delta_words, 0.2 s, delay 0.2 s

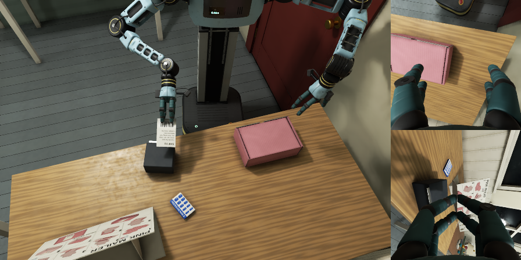R -109 960 600, -3 38 -93, -1 -93 -38, 0, tips 19 -4 131, 19 8 131, -19 8 131, -19 -4 130. L 472 945 665, -12 99 -6, 90 14 42, 112, tips 19 66 131, 19 -66 131, -19 -66 131, -19 66 131. Base. Camera 1140, 0 87 50, 100 0 0

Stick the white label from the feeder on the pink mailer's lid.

R right 137 up 2 away 6 ccw 5t500509496i500486493m500488494r500510495 L right 1 down 1 near 1t500499500i500500500m500500500r500500500 B500500500
